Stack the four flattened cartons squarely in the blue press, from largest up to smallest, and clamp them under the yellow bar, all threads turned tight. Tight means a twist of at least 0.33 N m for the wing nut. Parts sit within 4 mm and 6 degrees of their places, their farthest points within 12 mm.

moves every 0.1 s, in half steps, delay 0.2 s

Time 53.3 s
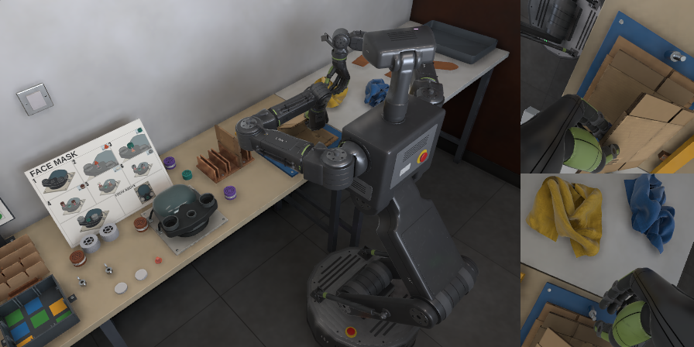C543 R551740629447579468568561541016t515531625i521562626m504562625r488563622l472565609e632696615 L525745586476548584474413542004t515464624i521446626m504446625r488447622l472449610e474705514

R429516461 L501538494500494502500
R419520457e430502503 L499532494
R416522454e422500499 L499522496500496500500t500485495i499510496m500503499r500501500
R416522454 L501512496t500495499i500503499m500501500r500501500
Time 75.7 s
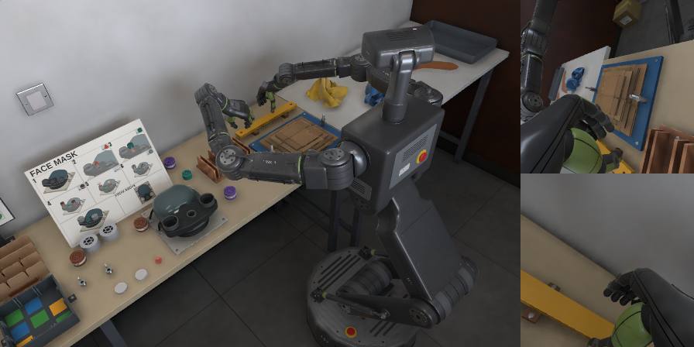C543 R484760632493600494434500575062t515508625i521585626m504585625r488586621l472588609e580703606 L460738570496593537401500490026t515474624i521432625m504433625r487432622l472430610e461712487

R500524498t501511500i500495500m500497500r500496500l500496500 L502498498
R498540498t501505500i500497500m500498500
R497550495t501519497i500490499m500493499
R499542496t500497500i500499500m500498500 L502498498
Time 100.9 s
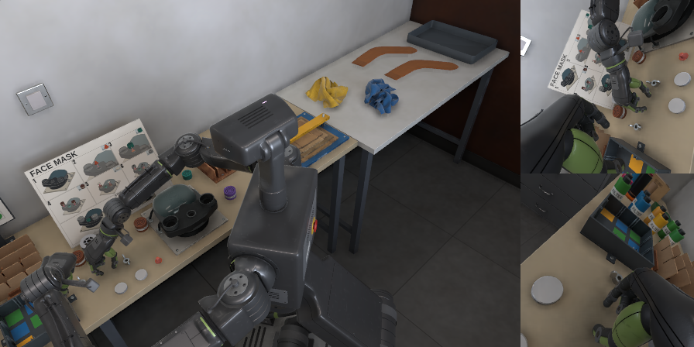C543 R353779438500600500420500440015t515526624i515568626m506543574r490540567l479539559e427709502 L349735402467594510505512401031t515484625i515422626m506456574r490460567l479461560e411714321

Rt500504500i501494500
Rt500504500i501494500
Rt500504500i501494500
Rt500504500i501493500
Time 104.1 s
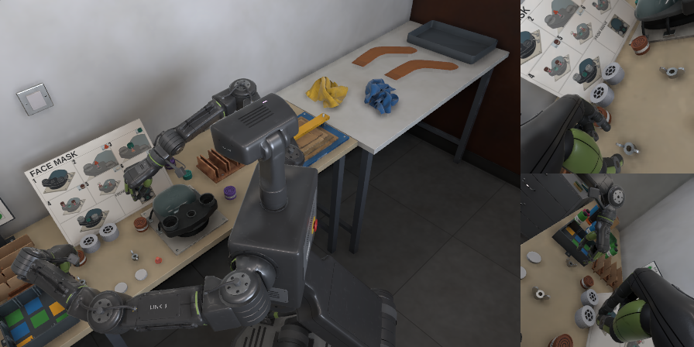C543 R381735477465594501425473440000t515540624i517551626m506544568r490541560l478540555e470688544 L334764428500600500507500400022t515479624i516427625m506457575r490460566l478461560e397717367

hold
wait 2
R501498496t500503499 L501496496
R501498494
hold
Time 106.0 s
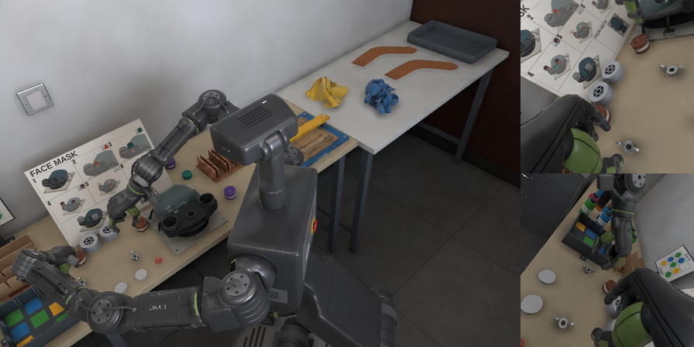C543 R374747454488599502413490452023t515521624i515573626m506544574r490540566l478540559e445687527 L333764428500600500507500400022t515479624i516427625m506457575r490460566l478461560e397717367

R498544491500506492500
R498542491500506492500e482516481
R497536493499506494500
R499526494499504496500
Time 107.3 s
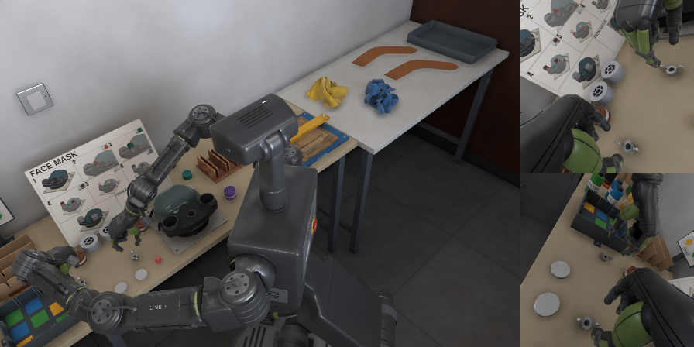C543 R372765451500600500409500459022t515521624i515573626m506544574r490540566l479539559e438695521 L333764428500600500507500400022t515479624i516427625m506457575r490460566l478461560e397717367

R502550500 L504550499
R502542500 L504542499
R502528500t500505500i500496500e495514495 L504526499t500496500i500504500
R502518500 L504518499
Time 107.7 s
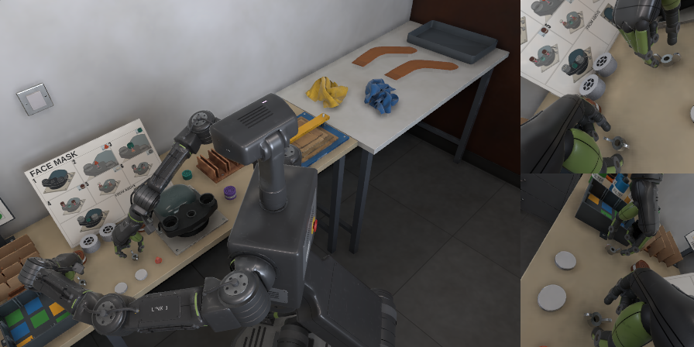C543 R372775451500600500409500459022t515521624i515573626m506544574r490540566l479539559e437701520 L334774428500600500507500400022t515479624i516427625m506457575r490460566l478461560e398721368

R502512500i500495500 L504512499t500496500i500504500
R502506500t500504500i500495500 L504506501t500497500i500504500
R502502500i500495500 Lt500497500i500504500
R502500498t500504500i500495500 L502500498t500497500i500504500
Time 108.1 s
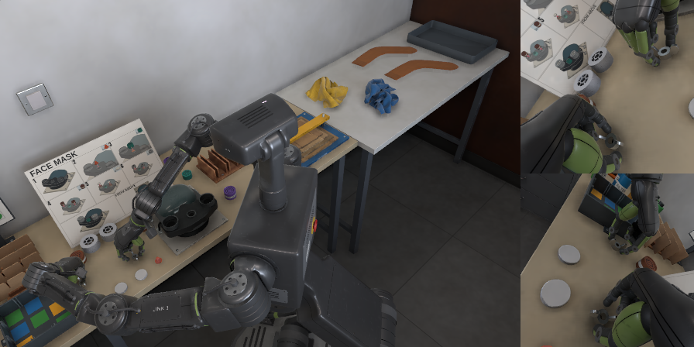C543 R372779451500600500409500459015t515526624i515569626m506544574r490540566l479539559e437703520 L334778428500600500507500400016t515475624i516431625m506457575r490460566l478461560e398723370

Rt500504500i500495500 Lt500497500i500504500
Rt500504500i500494500 Lt500497500i500505500
R502502500t500501500i501494500 Lt500496500i500505500
R502502500t500502499i500496498 Lt499502500i500506500
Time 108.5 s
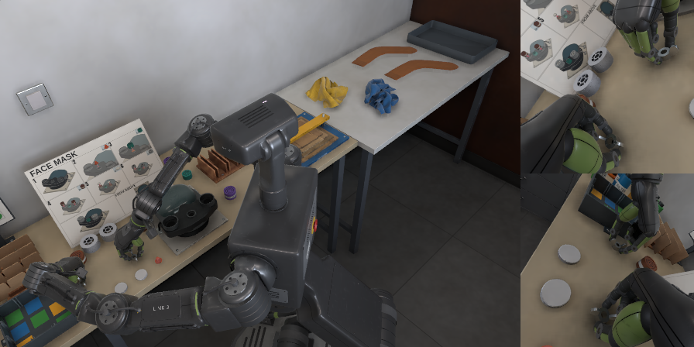C543 R372779451500600500409500459009t515530624i515565626m506544574r490540566l479539559e437704520 L334778428500600500507500400011t515472624i516434626m506457575r490460566l478461560e399724370

Rt501508498i502492497m500500498r500501498l500500499 Lt500498499i500505498m500500499r500500499l501500499
Rt501513496i502488495m500500497r500500497l500500497 Lt500493498i501509497m500500497r500500498l501499498
Rt501514496i502487496m500500497r500500497l501500497 Lt501486496i502511496r500500497l501500497
R502494498m500500497r500500497 L502494498m500500497r500500497l501500497
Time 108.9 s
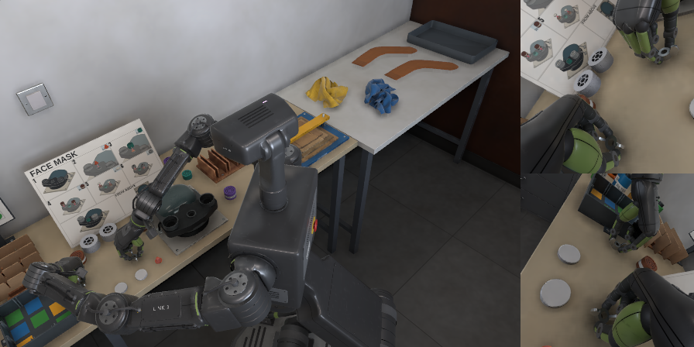C543 R372779451500600500409500459007t515530624i516562625m506544573r490540565l479539559e437704520 L334778428500600500507500400009t515471624i515438625m506456574r490460566l479461559e399724370

R502486498m500500497r500500497l501501498 L502486498m500500497r500500497
R502476498m500500497r500500497l500500498 L504476499i501511496m500500497r500500497l500500498
R502468500m500500497r500500497l500500498 L504466499t501488497m500500497r500500497l500500498
R502454500m500500497r500501497l500500498 L504450499m500500497r500500497l500500498
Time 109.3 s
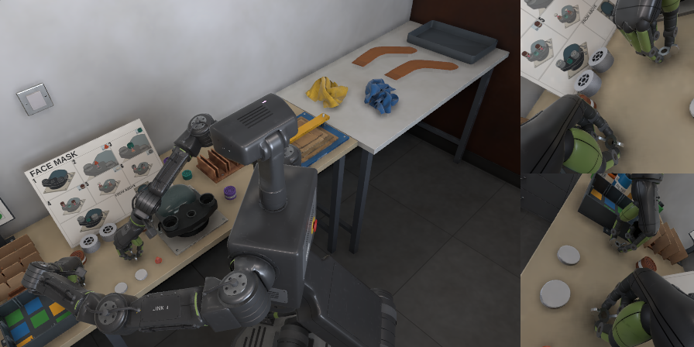C543 R372778451500600500409500459006t515531624i516562625m506544569r490540561l479540555e437703520 L334777428500600500507500400007t515469624i516439625m506456570r490460562l479461556e398723370

R502440500500500502500 L504434499
R504426499498500508500t502513496m500500497r500501498l500501498e510460510 L508420494i502511497m500500497r500499497l500499498e493462478
R504418499496500516500e517460516 L513412489
R506408499497500524500 L521412480503500507500m500500497l500499498
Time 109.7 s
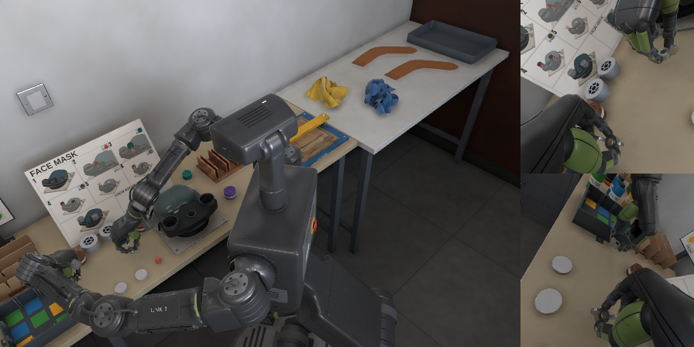C543 R372769451499600500409499459006t515531624i516562625m506544566r490541558l479540553e438698521 L334768427500600500507500400007t515469624i515439625m506456567r491460559l479461554e398720367

R508406500496500528500m500501498r500501499l500501499 L529420470506500512500m500499498r499499499l500499499
R508410500495500530500 L539430454508500520500
R506416501496500528500 L547440445508500526500
R504438499497500522500r499501499e517486514 L550448444510500529500m500500499r500498499l500499499
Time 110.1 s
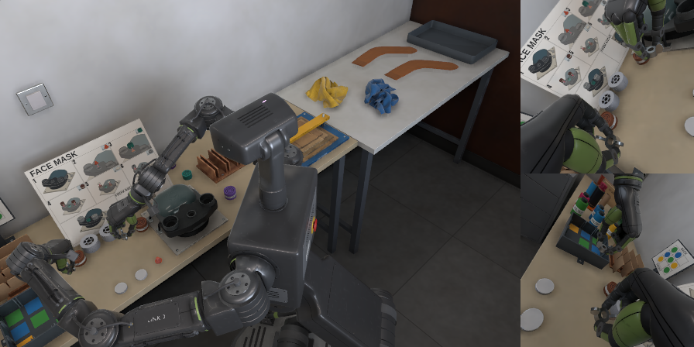C543 R372748451480598496411481460007t515531624i516562625m506545563r490541557l478541551e443691526 L338748422493600502507503400007t515469624i516438625m506455564r490459557l478459552e397714354

R502460498497500514500 L546454449510502527500
R502480500499500506500 L536466461508502520500
R502492500500500502500 L526478477505500513500
L512488491
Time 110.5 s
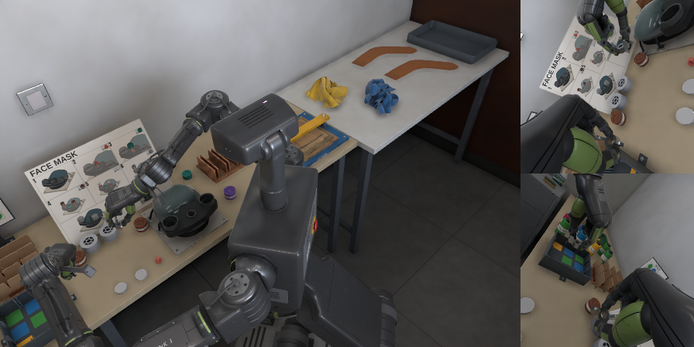C543 R372736451467594494414467460007t516531624i516562625m506545562r490542556l478541551e447688530 L347737410472595509505511401007t515469624i516438625m506455563r490457556l478458551e405715330

hold
L502498500
hold
hold
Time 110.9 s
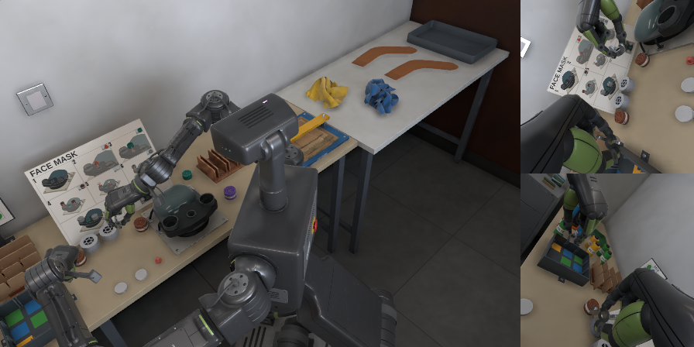C543 R372735451466594494414467460007t516531624i516562625m506545562r490542556l478541551e448688530 L349735408468594510505513401007t515469624i516438625m506455563r490457556l478458551e409715325

hold
R503498503
L503498503
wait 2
L502496500
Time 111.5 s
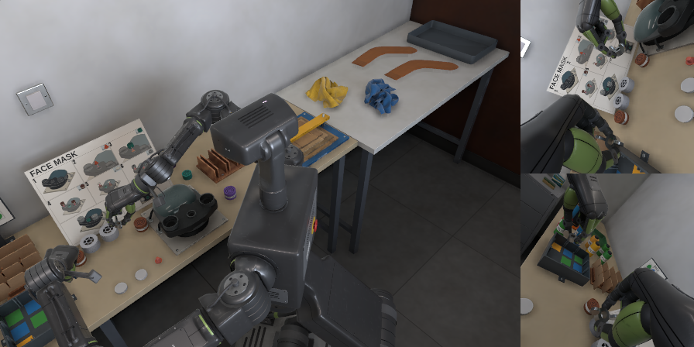C543 R372735451466594494414467460007t516531624i516562625m506545562r490542556l478541551e448688530 L349735408468594510505513401007t515469624i516438625m506455563r490457556l478458551e409715325

hold
B499498499
B498492494
B495484487
B492475480
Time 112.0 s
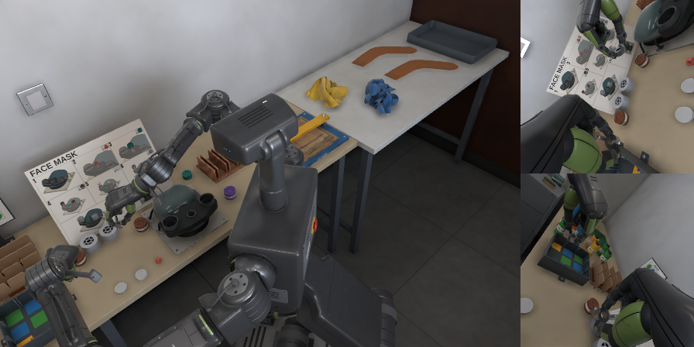C543 R373736451466594494414467460007t516531624i516562625m506545562r490542556l478541551e448688530 L349735408468594511505513401007t515469624i516438625m506455563r490457556l478458551e409715325

B490467475
B488459469
B485452463
B482447459
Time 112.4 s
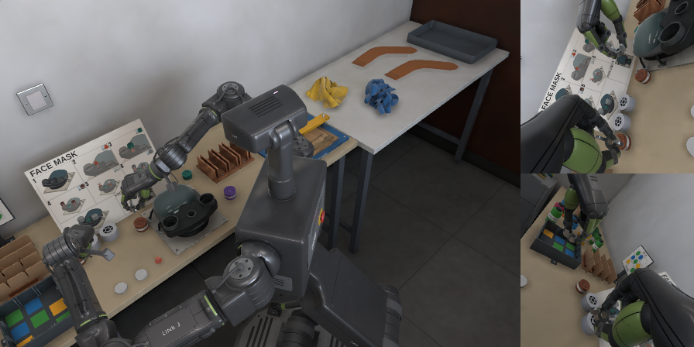C543 R382735470466594497412467466007t516531624i516562625m506545562r490542556l478541551e460688542 L356735429469594513498513401007t515469624i516438625m506455563r490457556l478458551e409715339

B481443456
B480439452
B479437450
B478436449
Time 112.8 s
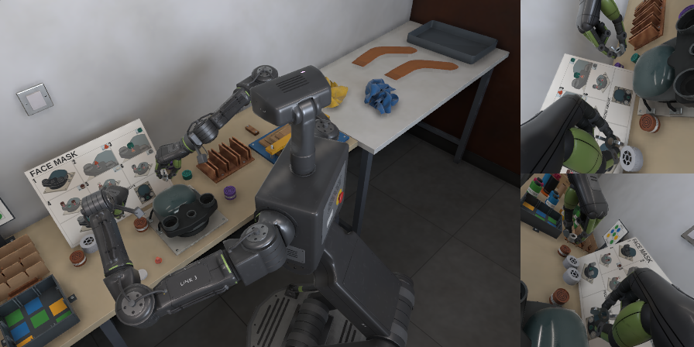C543 R403736506466594501408467478007t516531624i516562625m506545562r490542556l478541551e488688566 L372735468471594517486513402007t515469624i516438625m506455563r490457556l478458551e413715370

B477434448
B478435449
B478436450
Rt500512496r500501500 B480440453
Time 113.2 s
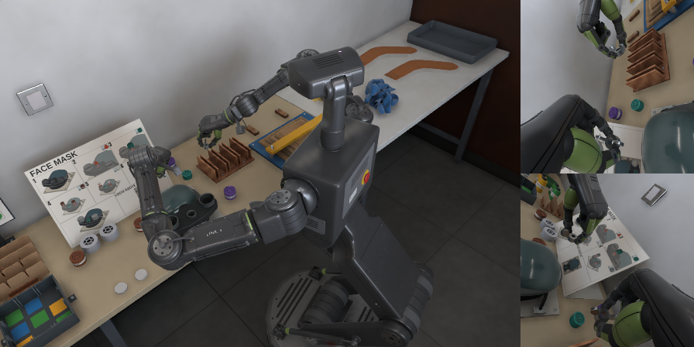C543 R435736544467594506406467493007t516531624i516562625m506545562r490542556l478541551e528688590 L398735513474594521471513405007t515469624i516438625m506455563r490457556l478458551e424715409

B482444456
L499498496502500500500 B483449460
B485455465
B488461470
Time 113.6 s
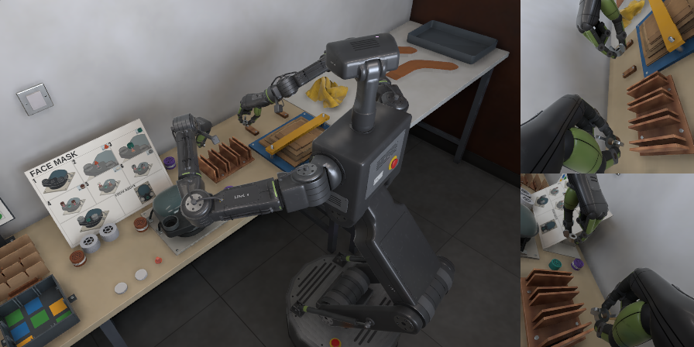C543 R466735572467594510406467504007t515531624i516562625m506545562r490543556l478541551e569688607 L425735545476594524459512410007t515469624i516438625m506455563r490457556l478458551e439715443

Lt502489497 B490468475
B493476481
B495485488
B498493495
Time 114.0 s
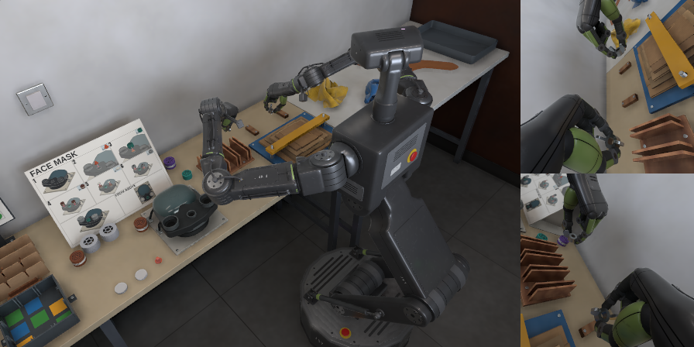C543 R491735590468594513407467513007t515531624i516562625m506545562r490543556l478541551e596688615 L448735567478594527450513414007t516469624i516438625m506455563r490457556l478458551e452715464

hold
hold
hold
hold
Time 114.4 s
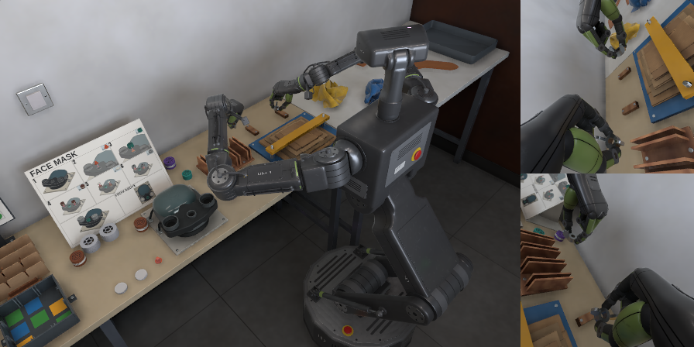C543 R496735594469594514407467515007t515531624i516562625m506545562r490543556l478541551e603688616 L453735571479594527449513415007t517469624i516438625m506455563r490457556l478458551e455715469

hold
hold
hold
hold
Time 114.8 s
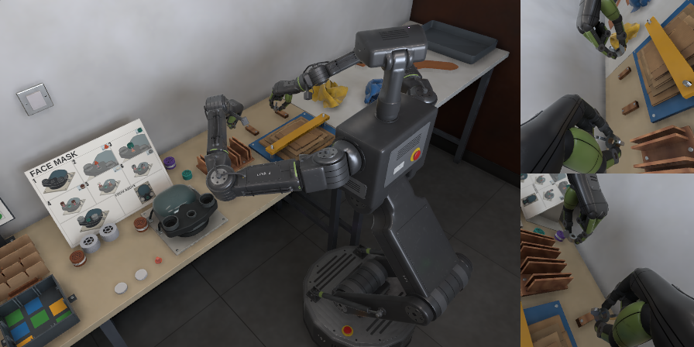C543 R496736593469594514407467515007t515531624i516562625m506545562r490543556l478541551e603688616 L453735571479594527448513415007t517469624i516438625m506455563r490457556l478458551e455715469

R515500505498500498500 L515500499498500498500
R532504513497500495500 L531504499495500497500
R554508525496500491500t502513496 L552510497489500493500
R574512535495500487500 L568514497484500488500
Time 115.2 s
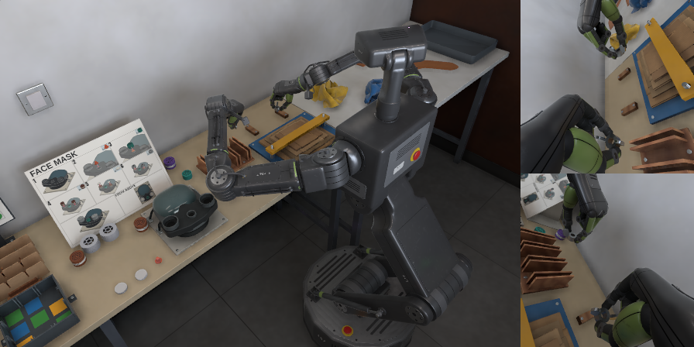C543 R498736594470595514406468516007t515531624i516562625m506545562r490543556l478541551e604688617 L455736571480594526449513415007t517469624i516438625m506455563r490457556l478458551e455715469

R585514542493500486500e578492499 L577518497482500488500
R587516542491500484500 L580520498482500488500
R589516543491500484500 L579524497483500486500
R587518540493500484500 L575526496483500486500
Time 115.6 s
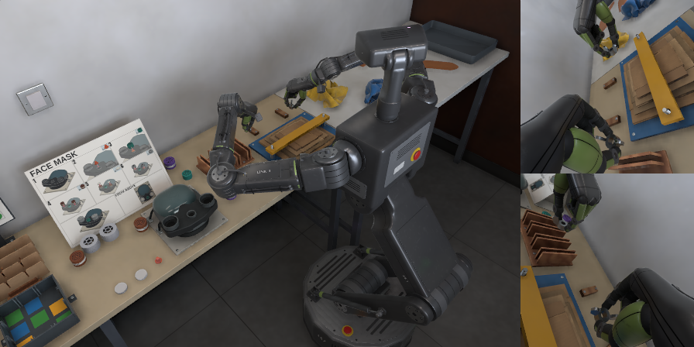C543 R514739602479597509404478517007t515531624i516562625m506545562r490543556l478541551e618687617 L469740570488598515450507414007t517469624i516438625m506455563r490457556l478458551e455715472

R583520539493500484500 L564530496484500488500t500489497
R579522538493500484500 L554532496490500491500
R572528535493500484500e548512486 L538528496493500494500
R559530528495498487500e540512488 L521518497495500495500
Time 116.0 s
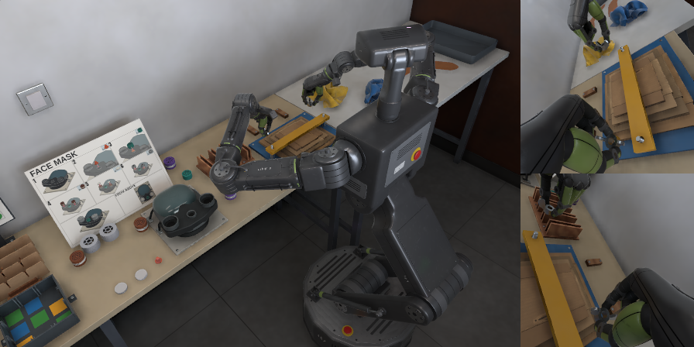C543 R531743610490599505402489518007t515531624i516562625m506545562r490543556l478541551e635689615 L483746570496600504450502413007t516469624i516438625m506455563r490457556l478458551e456717478

R543524520496500491500e526510492 L509508498
R526518512e513506495
R512506503500500498500
R504500499500500498500
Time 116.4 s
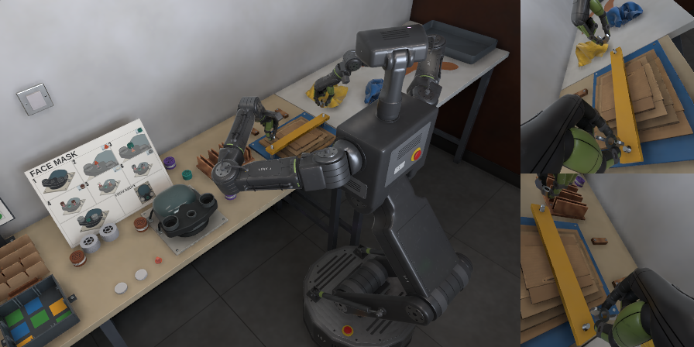C543 R545750617499600500402499518007t515531624i516562625m506545562r490543556l478541551e644692612 L489751569500600500450500413007t516469624i516438625m506455563r490457556l478458551e457720479

hold
hold
hold
hold
R498496498
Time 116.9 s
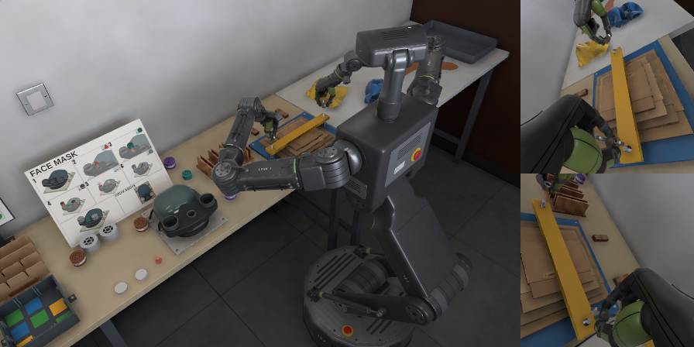C543 R546751618500600500402500518007t515531624i516562625m506545562r490543556l478541551e645692612 L489751570500600500450500413007t516469624i516438625m506455563r490457556l478458551e457720479

L499498496
hold
R499498496
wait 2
R500504498 L498504498
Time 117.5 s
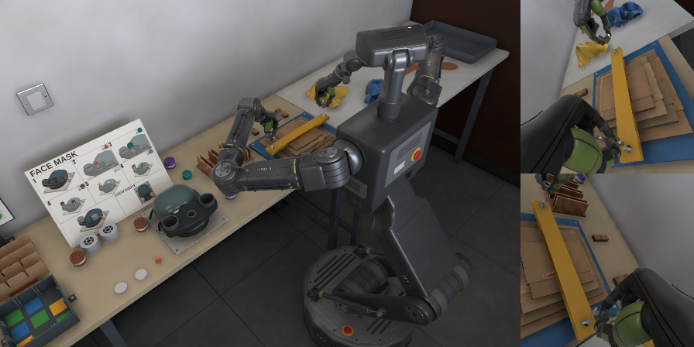C543 R546751618500600500402500518007t515531624i516562625m506545562r490543556l478541551e645692612 L489751569500600500450500413007t516469624i516438625m506455563r490457556l478458551e457720479

R502512498 L499512496
R502520498 L497520495
R502524498 L497524495
R502522498 L497522493
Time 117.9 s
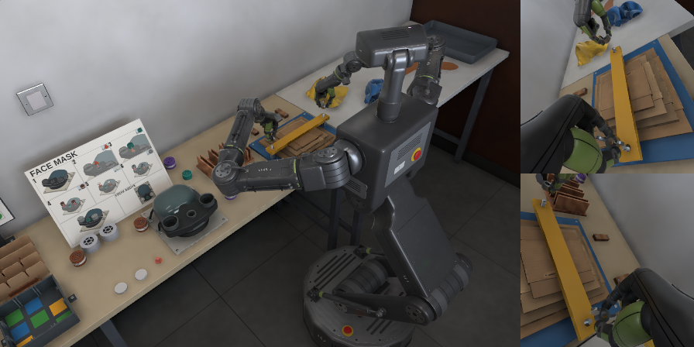C543 R546752617500600500402500518007t515531624i516562625m506545562r490543556l478541551e645693612 L489752569500600500450500413007t516469624i516438625m506455563r490457556l478458551e457721479

R500516498 L497516493t499489497
R500512498 L499512496
R501510496 L500510498
R500506498 L500508498
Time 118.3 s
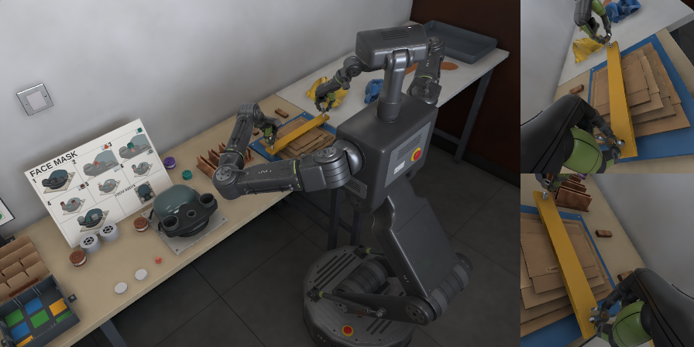C543 R546758618500600500402500518007t515531624i516562625m506545562r490543556l478541551e645694612 L488757568500600500450500413007t516469624i516438625m506455563r490457556l478458551e457723477

R500504498 L500506498
R500504498 L500504498
R500504498 L500502498
R497502497 L502502500
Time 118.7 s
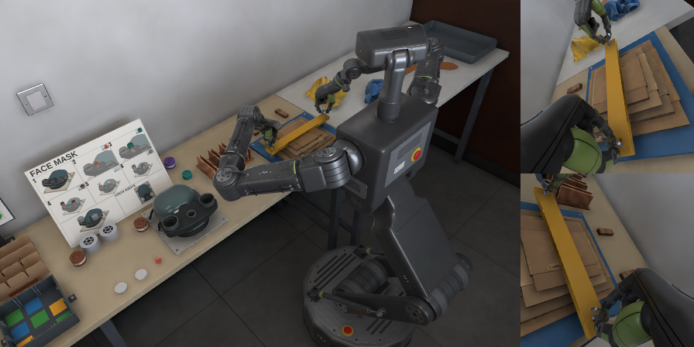C543 R546760618500600500402500518007t515531624i516562625m506545562r490543556l478541551e644695613 L488759568500600500450500413007t515469624i516438625m506455563r490457556l478458551e458724477

R494500499 L503502503t502488496
R494500501 L503502503e499492506
R492498500 L503504503e499492506
R492498498 L503500505e501500506
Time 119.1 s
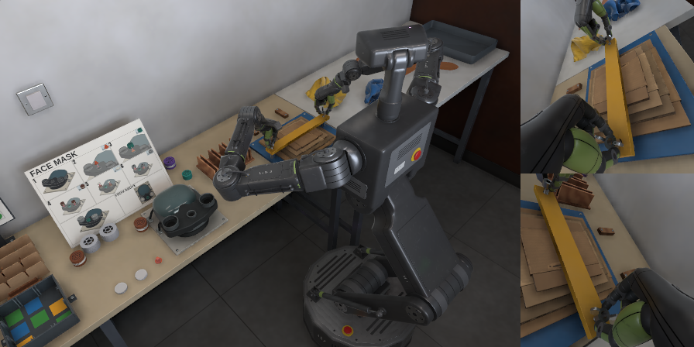C543 R546761618500600500402500518007t515531624i516561625m506545562r490543556l478541551e644695613 L488760569500600500450500413007t515469624i516438625m506455563r490457556l478458551e458724477

R492498498t502514497i501490497
R496500499 L500500498
R502502498 L499502496
R502506498t502516496i501493498 L497506495
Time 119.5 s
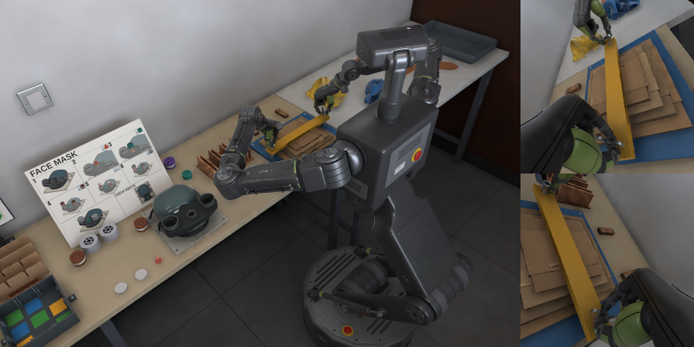C543 R545761618500600500402500518008t515528624i516559625m506545562r490543556l478541551e642695613 L489761570500600500450500413008t515470624i516439625m506455562r490457556l478458551e458724478

R500506498 L499506496
R498502498
L499500496
R498500498
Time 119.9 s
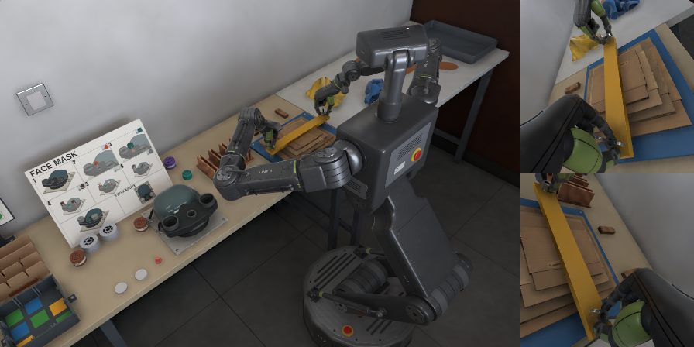C543 R545762618500600500402500518008t516529625i516559625m506545562r490543556l478541551e643696613 L489762569500600500450500413008t515470624i516439625m506455562r490457556l478458551e458724478

hold
Rt501511497i501494498 Lt501491498i501508497
Rt500504499i500498499 Lt500497499i500503499
R498496498t500499500i500501500 L498496498t500501500i500499500
R498494498t500497500i500503500 L500494498t500503500i500497500
R500490498t500495500i499505500 L500490498t500505500i500496500
R500488498t500485499i499517500m500499505r500498503l500499501 L500488498t500515501i500484500m500501505r500502504l500502504
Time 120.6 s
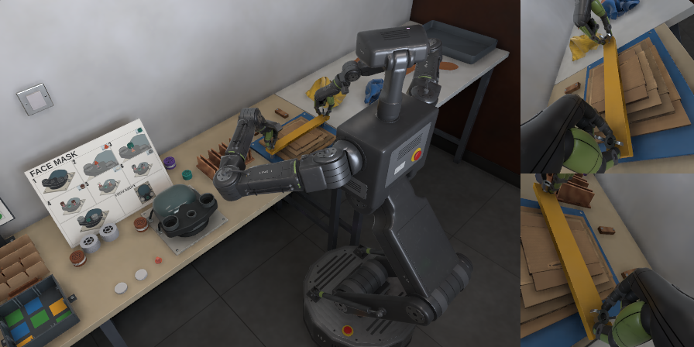C543 R545762618500600500402500518010t515527625i516560625m506545562r490543556l478541551e643696613 L489762569500600500450500413009t515470623i515437625m506455562r490457556l478458551e458724477

R502488498t500488499m500499504r500499503l501498505 L501488494t500512501i500486500m500501506r500501504l500501503
R509490506t500494500m500499507r500498507l500499504 L507492485i500491500m500499507r500502507l501502506
R517494514m500499507r500500504l500499503 L514494476m500500506r500500504l501500503
R527496516m500500506r500500502l500500502 L512496466t500501500m500500505r500500503l500500503
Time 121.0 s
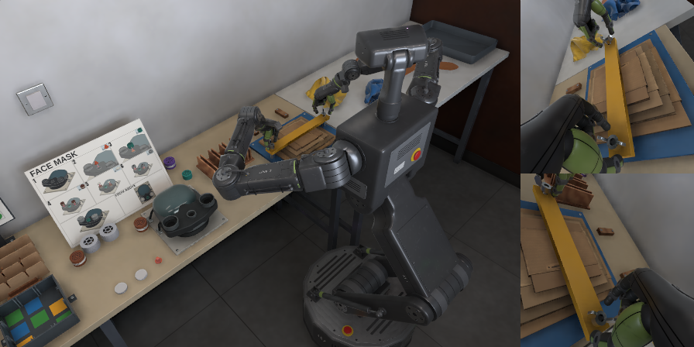C543 R545761618500600500402500518029t515515624i515575625m506544566r490542558l478540553e643696613 L489760569500600500450500413027t515482624i515423626m506456567r490458559l478460553e457723477

R536498514m500500504r500500502 L503498458r500500502l500500502
R540498505l501500502 L489498457m500500502r500501503
R541500493r500500502 L478498462r500500502
R535500481r500500502l501500502 L467500474r500500501l501500501
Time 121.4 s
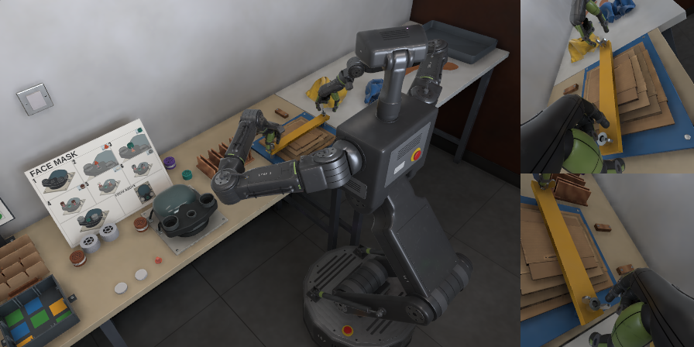C543 R549760621500600500402500518031t515515625i515578625m506543573r490541562l478540556e649697611 L490760564500600500450500413031t515484624i515421626m506456573r490459563l478460557e457723471

R527500471 L462500487
R514498464i501496501r500499501e514500491 L461500501i499504500
R501498461l500500501e502496498 L466500515l500501501
R486500462i502495500e486492507 L475498529i499504500
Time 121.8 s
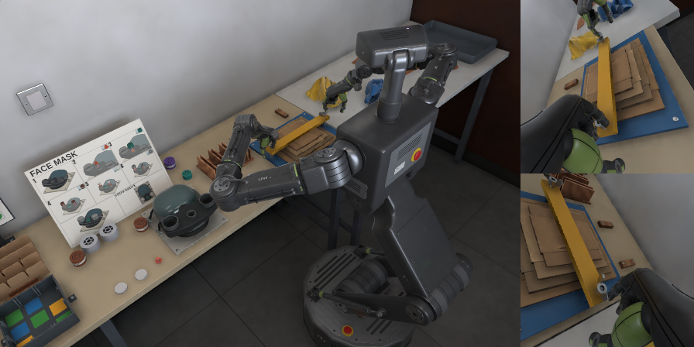C543 R557760619500600500402500518032t515515625i514581625m506543574r490541565l479539559e656699607 L485760557500600500450500413032t515485624i516418626m506456574r490459566l479460559e456723465

R476500468 L488498536i499502499
R468498478 L504498536i499499499
R463498492 L519498533
R464498506 L530500521i499495500
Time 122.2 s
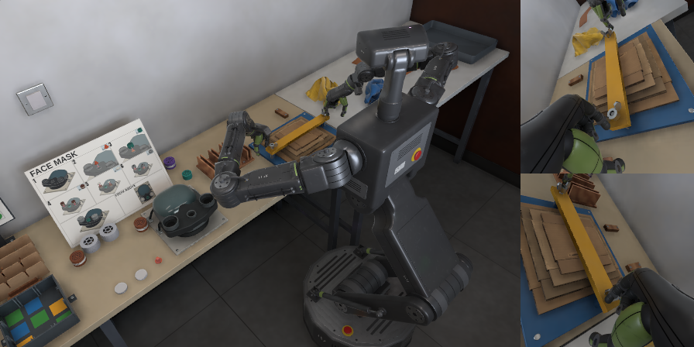C543 R556760612500600500402500519029t515515625i515575625m506543574r490540566l479539560e655697608 L479760562500600500450500413029t515485624i516426625m506456574r490459566l479461560e456723470

R469498520i500504500 L537500510i499494501
R480498526 L540498495i499494501
R491498531i499505500 L537498482i500495501
R505498534 L526498469
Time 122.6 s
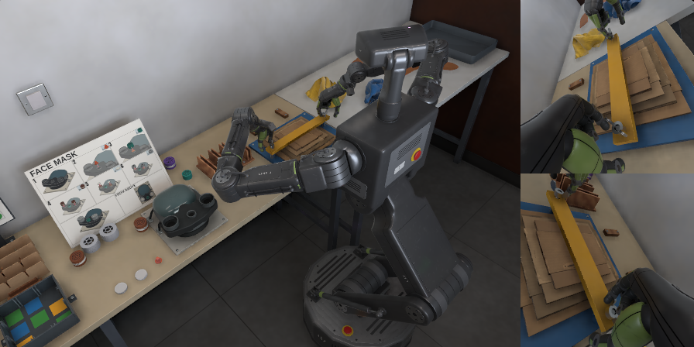C543 R549760612500600500402500518029t515515625i516574625m506543574r490540566l479539560e647696611 L483760567500600500450500413029t515484624i515425625m506456574r490459566l479461560e457723475

R518498531i499505501 L515498462
R528498523 L501498461i502501500
R534498514i499501500 L486500464
R535498500 L474500471i502505500
